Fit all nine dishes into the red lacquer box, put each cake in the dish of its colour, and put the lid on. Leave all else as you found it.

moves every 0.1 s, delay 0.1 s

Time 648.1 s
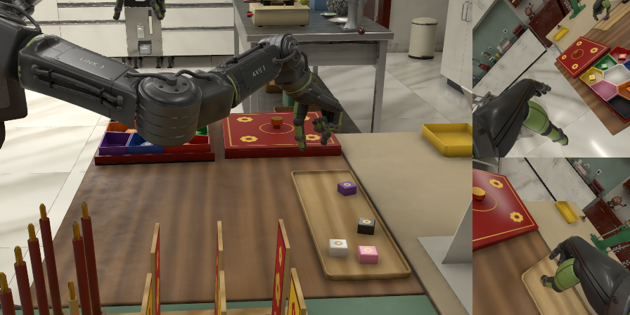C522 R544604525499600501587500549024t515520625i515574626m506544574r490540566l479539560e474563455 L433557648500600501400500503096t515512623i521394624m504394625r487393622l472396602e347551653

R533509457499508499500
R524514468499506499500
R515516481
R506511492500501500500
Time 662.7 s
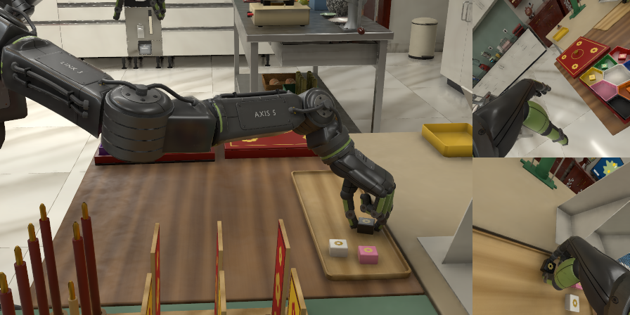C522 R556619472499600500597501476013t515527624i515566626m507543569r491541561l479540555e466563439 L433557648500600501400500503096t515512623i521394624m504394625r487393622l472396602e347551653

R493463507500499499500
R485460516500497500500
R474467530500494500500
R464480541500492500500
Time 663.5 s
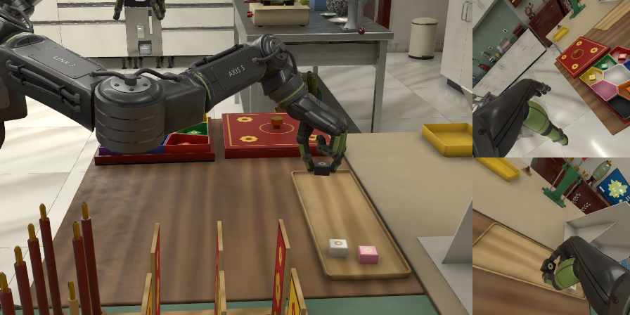C522 R534601497501600500600499492013t515527624i515566626m507543569r491541561l479540555e465559436 L433557648500600501400500503096t515512623i521394624m504394625r487393622l472396602e347551653

R457499548501490500500
R457500547500491500500
R457499547500491501500
R458498546500491501500
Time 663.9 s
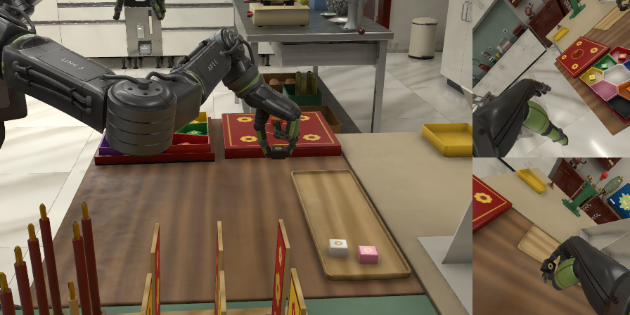C522 R516601517501600500600499506013t515527624i515566626m507543569r491541561l479540555e469564444 L433557648500600501400500503096t515512623i521394624m504394625r487393622l472396602e347551653

R458498546500491500500
R457499546501491500500e511513535
R456499546501491500500e511511539
R457499545500491500500e509512544
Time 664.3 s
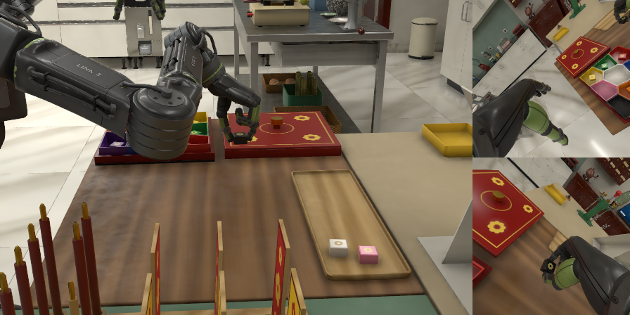C522 R497601537500600501598500519013t515527624i515566626m507543569r491541561l479540555e473570459 L433557648500600501400500503096t515512623i521394624m504394625r487393622l472396602e347551653

R456499545500490500500e507511547
R456498545500490501500
R456498544500491501500
R457499544501491500500
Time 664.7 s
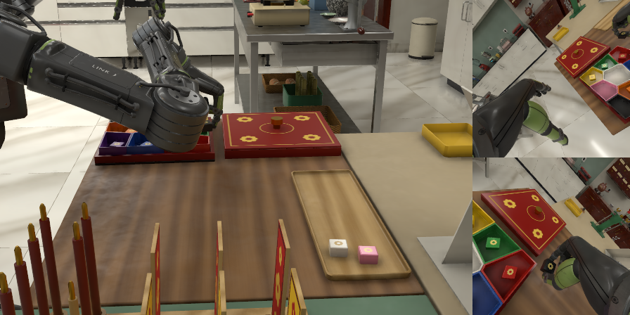C522 R478601557500600500594500533013t515527624i515566626m507543569r491541561l479540555e475574481 L433557648500600501400500503096t515512623i521394624m504394625r487393622l472396602e347551653

R456499544501491500500
R456499544500491500500e491502553
R455499544500491500500e492490552
R456499543501491500500e493479550
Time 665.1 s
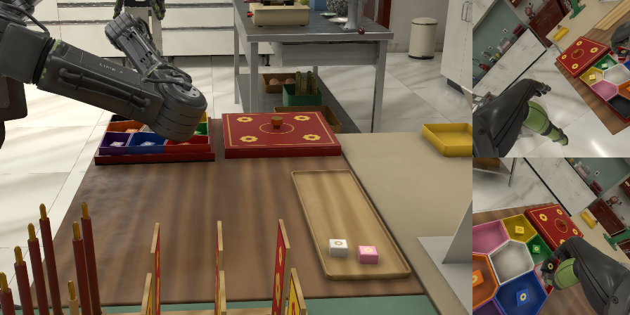C522 R459601577500600500589500546013t515527624i515566626m507543569r491541561l479540555e471574504 L433557648500600501400500503096t515512623i521394624m504394625r487393622l472396602e347550653

R456499542501491500500e493469549
R455500542501491500500e490463549
R456501541501491500500e482475546
R459504538500492500500e478480542
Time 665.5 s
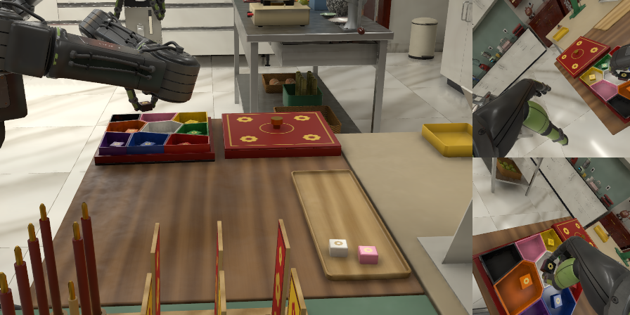C522 R439602596501600501582499557013t515527624i515566626m507543569r491541561l479540555e466562525 L433557648500600501400500503096t515512623i521394624m504394625r487393622l472396602e347551653

R468509529500493500500e480489531
R479512519501495500500e485500518
R489508508
hold
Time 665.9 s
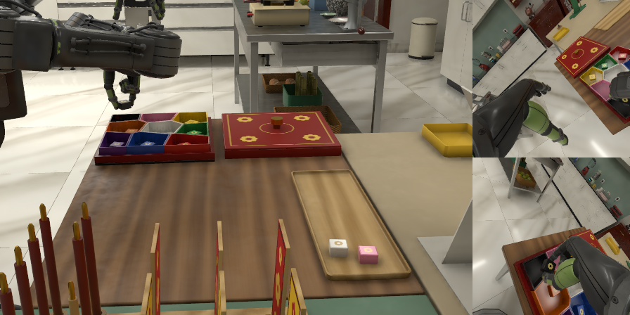C522 R427606608501600500577499564013t515527624i515566626m507543569r491541561l479540555e459560534 L433557649500600500400500503096t515512623i521394624m504394625r487393622l472396602e348550653

hold
hold
R500499499
hold
hold
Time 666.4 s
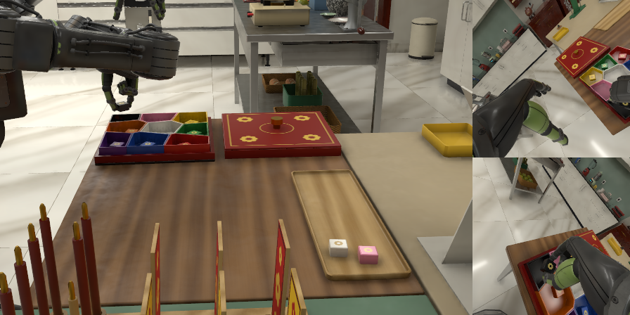C522 R427606608501600501577499564013t515527624i515566626m507543569r491541561l479540555e459560534 L433557648500600500400500503096t515512623i521394624m504394625r487393622l472396602e347550653

R501499498
hold
hold
hold
R502505500499500501500
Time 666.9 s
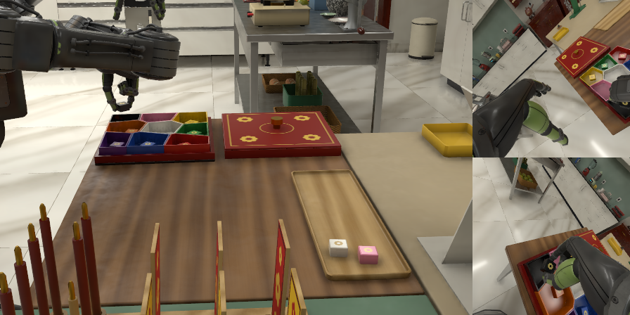C522 R427606607500600501577499564013t515527624i515566626m507543569r491541561l479540555e459560534 L433557648500600500400500503096t515512623i521394624m504394625r487393622l472396602e347550653

R504511501
R504516500
R501519499
R499518499
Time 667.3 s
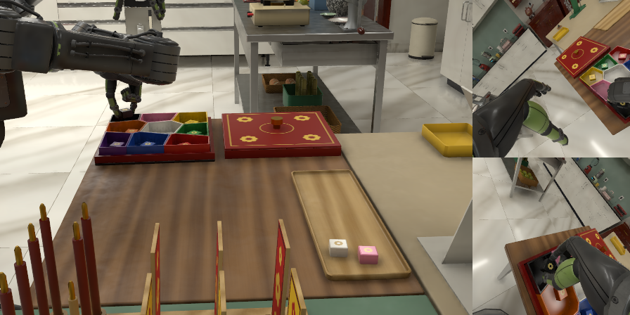C522 R429613608500600500577500564013t515527624i515566626m507543569r491541561l479540555e459564533 L433557648500600501400500503096t515512623i521394624m504394625r487393622l472396602e347550653

R499514499
R500510499500500500500t499504499r499500499e497512498
R500506499t500503499i501496499e496514498
Rt500501500i500499500r500501500e497509499
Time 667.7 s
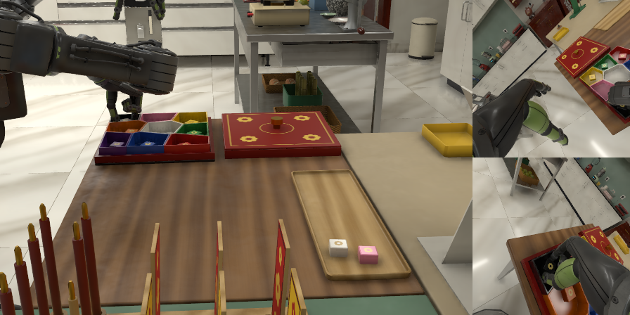C522 R428618608499600500577501564013t514526624i515566626m507543569r490541561l479540555e458569532 L433557648500600501400500503096t515512623i521394624m504394625r487393622l472396602e347551653

Rt501499500i500501500r501500501
R500499499t501497500i500504500
Rt501496500i500505500
Rt500497500
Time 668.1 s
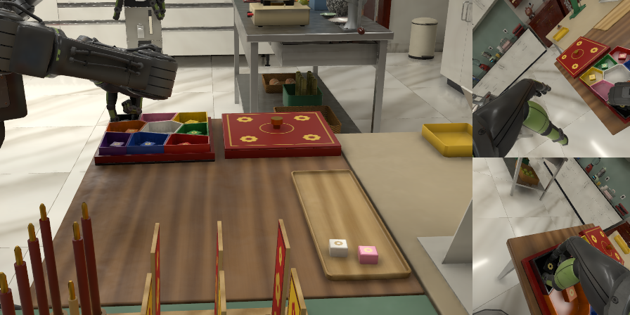C522 R429619608500600500577501564017t515524624i515569626m507543569r491541561l479540555e457569532 L433557648500600501400500503096t515512623i521394624m504394625r487393622l472396602e348551653

Ri500504500
hold
hold
Ri500503500
Ri499503500
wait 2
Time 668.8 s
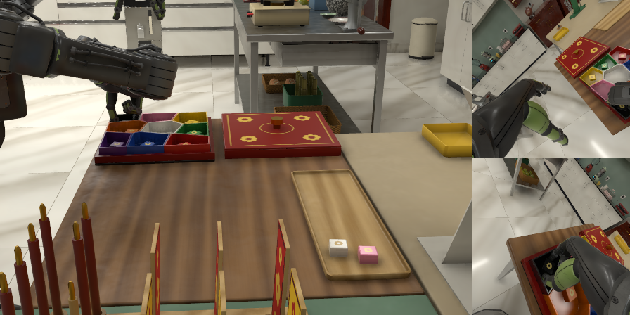C522 R429619608499600500577501564019t515523624i515571626m507543569r491541561l479540555e458569532 L433557648500600500400500503096t515512623i521394624m504394625r487393622l472396602e348551653

R500488499t500498500
R501476497t500494500i500506500m500500502r499500501l500500501
R508469491500503500500t500496500m500500504r499500502l500499502
R518470484500507500500i500501500m500500504l500499503e514478493
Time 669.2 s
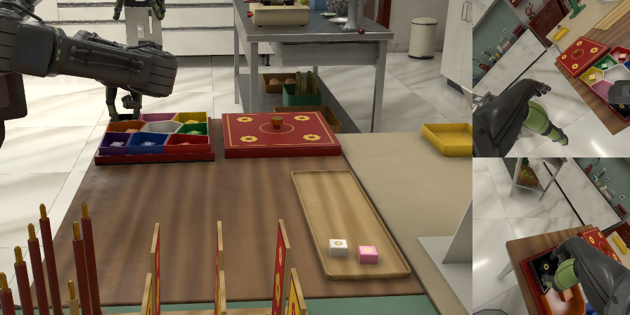C522 R429612607499600500577501564024t515520624i514575626m507543570r491541562l479540556e459566531 L433557648500600500400500503096t515512623i521394624m504394625r487393622l472396602e348551653

R530478472500512500500m500500503r500500502e521474484
R539487463499516500500i500497500r500500502l500500502
R543494458499518500500t500501500m500500501r500500502
R544497456500518500500l500500501e522489464
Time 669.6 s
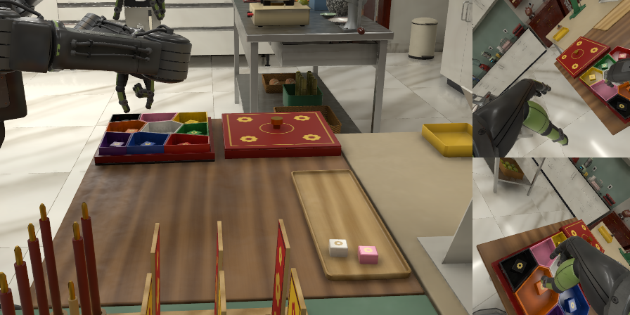C522 R443604595499600500588501548026t515519624i515575626m507543573r490541565l479539559e469560520 L433557648500600500400500503096t515512623i521394624m504394625r487393622l472396602e348551653

R543499455500518500500e521484462
R542499455499518500500e519481461
R540500454499518500500e515486461
R540499454500519499500e513483460
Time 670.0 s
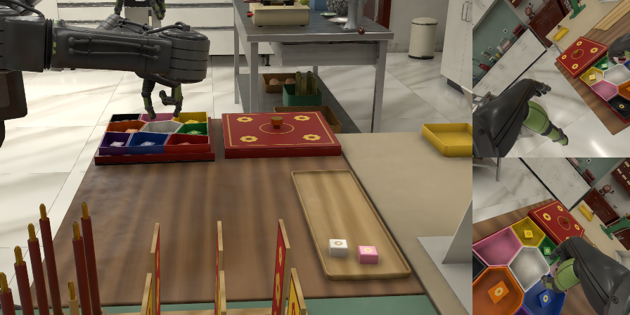C522 R462604576499600500597501522024t515519624i515574626m507543574r490541565l478539559e478553503 L433557648500600501400500503096t515512623i521394624m504394625r487393622l472396602e347551653

R539499453500519500500e510483459
R539499452499519500500e507490457
R538499451499519500500e503498458
R537499451499519500500e501499457
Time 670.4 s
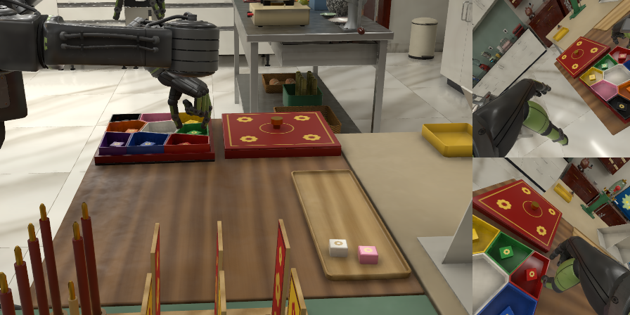C522 R479604556499600500600501494024t515519624i515574626m507543574r490541565l478539559e481548484 L433557648500600500400500503096t515512623i521394624m504394625r487393622l472396602e347550653

R535499451500519500500e498498460
R535499450500520499500e496498461
R534499449500520499500e494497462
R533500449499520500500
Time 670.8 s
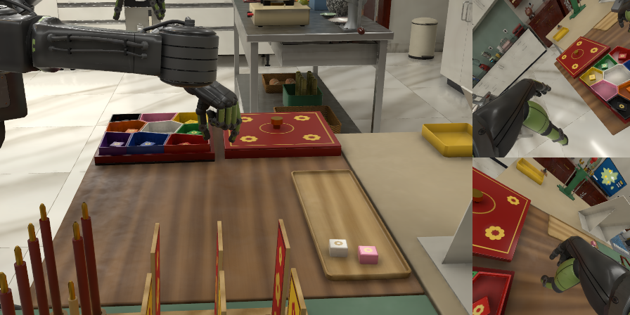C522 R495604535500600500594500465024t515519624i515574626m507543574r490541565l478539559e480547466 L433557648500600501400500503096t515512623i521394624m504394625r487393622l472396602e347551653

R533499448499521500500
R532499448500521500500
R531499448500522500500
R530499448499522500500e491496477
